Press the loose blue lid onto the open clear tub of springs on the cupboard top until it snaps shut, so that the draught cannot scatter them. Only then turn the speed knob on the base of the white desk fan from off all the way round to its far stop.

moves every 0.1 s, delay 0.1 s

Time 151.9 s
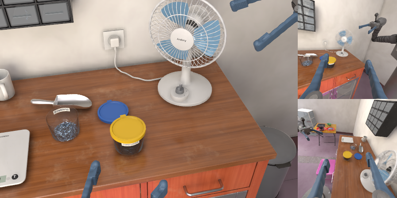C541 R556594432414550491475473593124e661613482 L491629350535507594594498465124e534659250

hold
L498501510499500498500
L496503525496500496500
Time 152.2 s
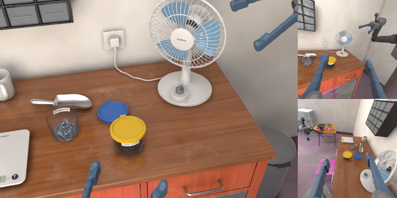C541 R556594432414550491475473593124e661613482 L491629350535507594594498466124e534659250

L493506544493500493500
L491508558490499491500
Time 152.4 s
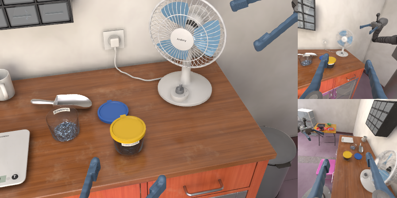C541 R556594432414550491475473593124e661613482 L490630354535508593594495465124e532659251

L489510566488498490500
L488511569487497490500e456492534
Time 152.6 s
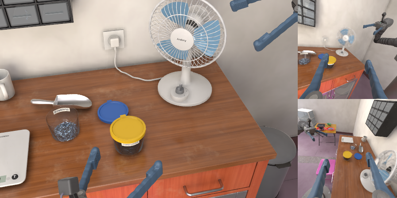C541 R556594432414550491475473593124e661613482 L489631364536511593593488466124e527658254

L488512570486496490500e456491539
L488512571485495491500e457490543
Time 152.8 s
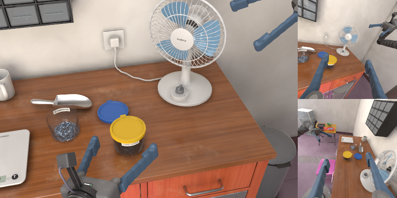C541 R556594432414550491475473593124e661613482 L486633375535516592593480468124e519656259

L488514571483494492500e458488547
L487515571483493493500
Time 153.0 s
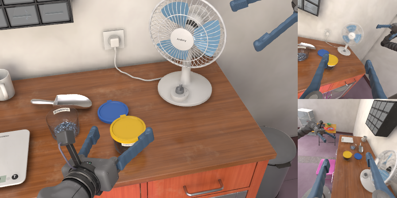C541 R556594432414550491475473593124e661613482 L485635386535522591592472472124e512655266

L487517571482492493500
L487518570481491494500
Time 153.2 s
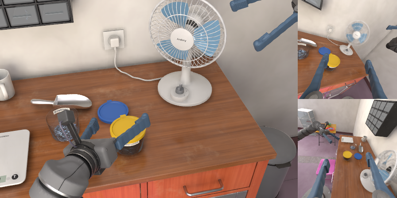C541 R556594432414550491475473593124e661613482 L482637398533529590591466478124e505653274

L487520570481490496500
L487522569480489498500e476485565
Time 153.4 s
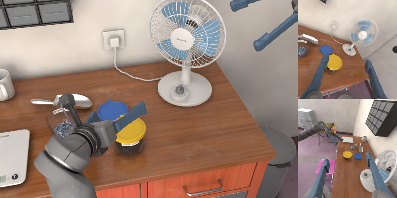C541 R556594432414550491475473593124e661613482 L480640409530537588591460485124e500650283

L487524569480487500500
L487526568479486501500
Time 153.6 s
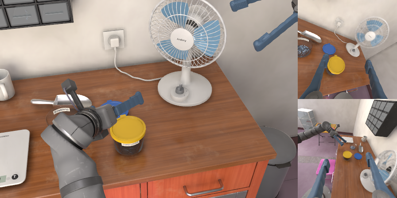C541 R556594432414550491475473593124e661613482 L478644420526546585591458495124e495648293

L488529566479485503500
L488531563479485504500
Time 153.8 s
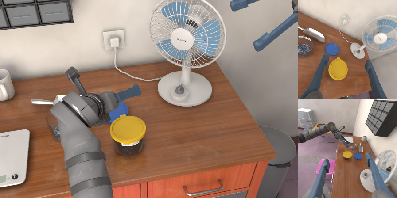C541 R556594432414550491475473593124e661613482 L476648431520556581591458506124e492645304

L488534559480485506500
L488535556480485508500
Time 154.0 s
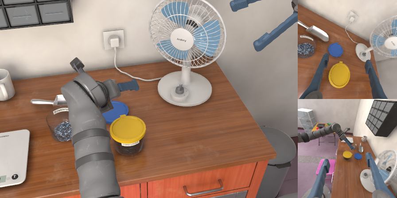C541 R556594432414550491475473593124e661613482 L474653441513565575590461518124e490642315

L490538551480485510500
L491541548480486511500e510471566
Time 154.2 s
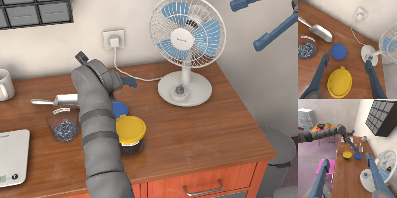C541 R556594432414550491475473593124e661613482 L472659449505573568590467529124e490638326

L492544543480487512500e512465564
L492547539480488512500e516460565
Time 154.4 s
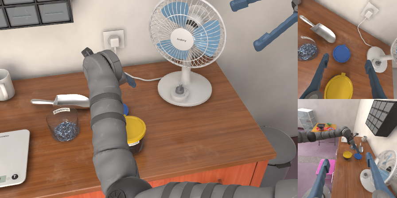C541 R556594432414550491475473593124e661613482 L470666457496580559589476539124e491634337

L492546531482489512500e522463562
L492541524484491511500e527471556
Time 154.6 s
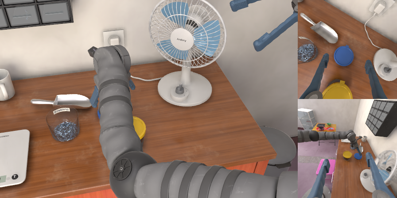C541 R556594432414550491475473593124e661613482 L469674463488586550588486546124e493628347

L494530515489494508500e524481542
L497517508493496505500
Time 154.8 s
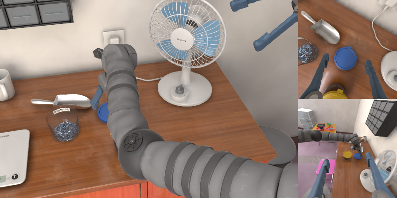C541 R556594432414550491475473593124e661613482 L468681467481589541586495551124e497623357

hold
hold
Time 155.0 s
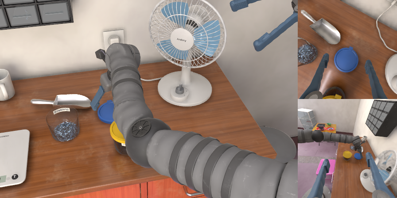C541 R556594432414550491475473593124e661613482 L467683468478590537585499553124e500620362

hold
L500500500
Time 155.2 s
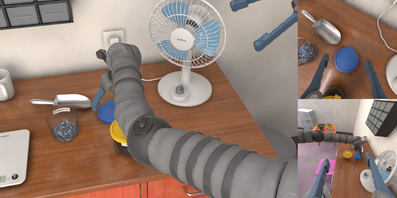C541 R556594432414550491475473593124e661613482 L467683468477590537584500554124e501620363

L500502501
L499508502
L497517504
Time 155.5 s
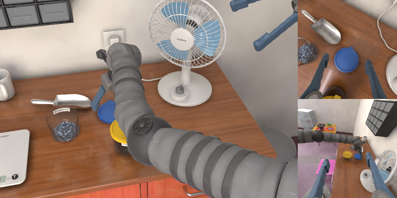C541 R556594432414550491475473593124e661613482 L467683468477590537584500554124e501620363

L496524505
L496528506
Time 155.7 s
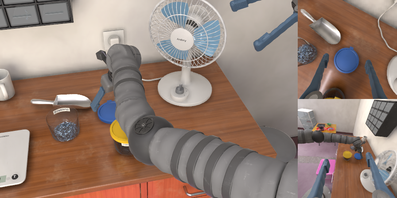C541 R556594432414550491475473593124e661613482 L467685469477590536584500554124e502621364

L497527504
L499524503
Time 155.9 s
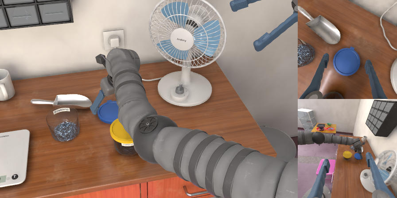C541 R556594432414550491475473593124e661613482 L466690470477590536585500553124e505622366

L499519501
L500514501
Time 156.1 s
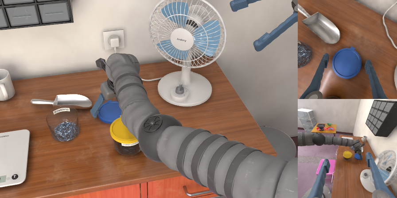C541 R556594432414550491475473593124e661613482 L466694470477590536584500554124e507623368

L499508500
hold
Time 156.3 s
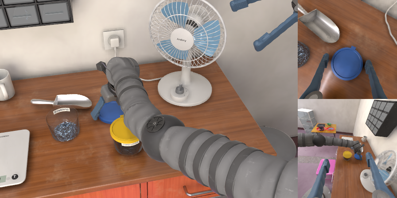C541 R556594432414550491475473593124e661613482 L466697470477590536584500554124e508624369

L500501500
L500501500500500500475
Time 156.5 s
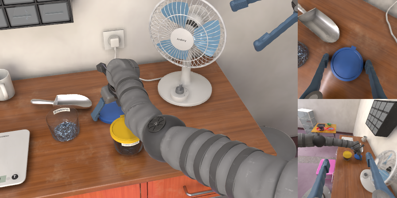C541 R556594432414550491475473593124e661613482 L466697471477590537584500554124e509625369

hold
L500500500
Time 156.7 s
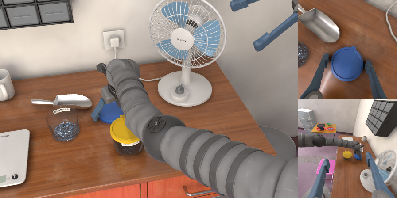C541 R556594432414550491475473593124e661613482 L466698471477590537584500554124e509625369

hold
hold
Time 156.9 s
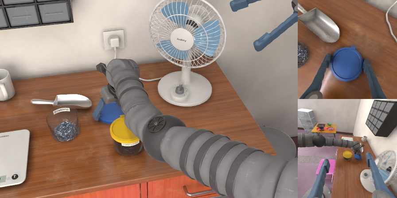C541 R556594432414550491475473593124e661613482 L466697471477590537585500553110e509625369

hold
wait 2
L500490500
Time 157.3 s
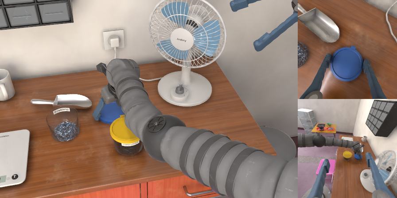C541 R556594432414550491475473593124e661613482 L466697471477590537584500554110e509625369

L498479499
L492461496500498500500
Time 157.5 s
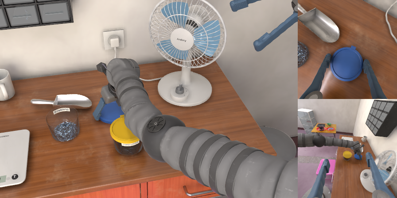C541 R556594432414550491475473593124e661613482 L466696471477590537584500554110e509625369

L486450492500496500500
L479443487500494500500
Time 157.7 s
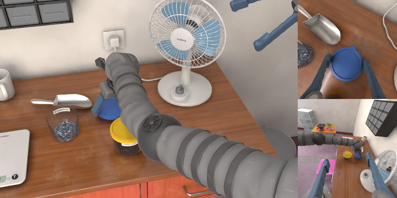C541 R556594432414550491475473593124e661613482 L464690470476590536584500554110e506623368

L473443483500493500500
L464453477500492500500
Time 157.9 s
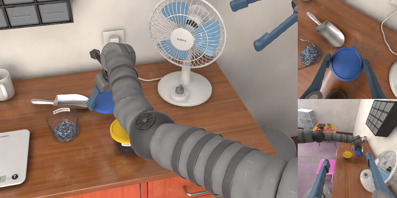C541 R556594432414550491475473593124e661613482 L461681468475590536582500557110e502618365

L455467472500492499500
L447483468500492499500
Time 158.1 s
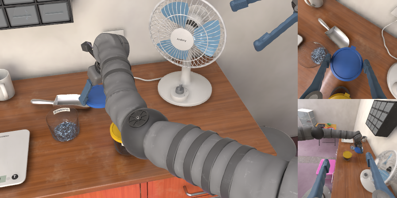C541 R556594432414550491475473593124e661613482 L455673464473590535579500561110e499614363

L443495466500492500500
L445504467500492500500
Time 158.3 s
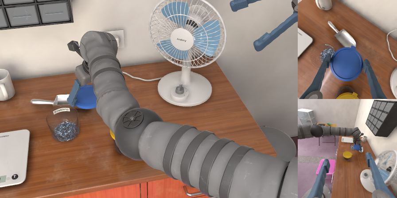C541 R556594432414550491475473593124e661613482 L447670459473590534577499564110e496611360

L448509468500493501500
L457512474500494501500
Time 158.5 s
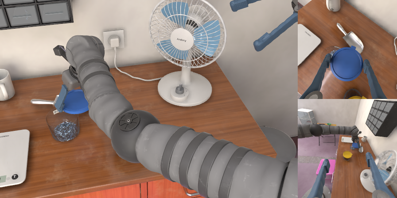C541 R556594432414550491475473593124e661613482 L438671453471590532574499568110e494611358

L466513479500496501500
L479510487
